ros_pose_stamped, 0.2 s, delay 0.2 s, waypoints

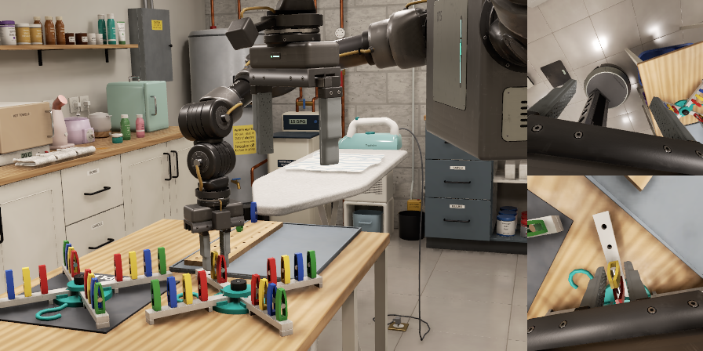R 536 -232 54, 1 0 -100, -87 -49 0, 28. L 383 312 355, 0 0 -100, 60 -80 0, 110. Base. Camera 400 1124 469, 2 -98 -17, -100 -2 -3
right_pose: {position: {x: 0.5357, y: -0.2319, z: 0.0542}, orientation: {x: -0.865, y: 0.503, z: -0.003, w: 0.001}}
right_gripper: {position: 0.0278}
left_pose: {position: {x: 0.3829, y: 0.3117, z: 0.3553}, orientation: {x: 0.949, y: 0.315, z: -0.001, w: 0.001}}
left_gripper: {position: 0.1100}
base: {forward: 0.0000, left: 0.0000, turn_left: 0.000}

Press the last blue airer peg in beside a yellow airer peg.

right_pose: {position: {x: 0.5358, y: -0.2419, z: 0.1242}, orientation: {x: -0.866, y: 0.500, z: -0.002, w: 0.000}}
right_gripper: {position: 0.0308}
left_pose: {position: {x: 0.3826, y: 0.3118, z: 0.3545}, orientation: {x: 0.951, y: 0.310, z: 0.001, w: 0.000}}
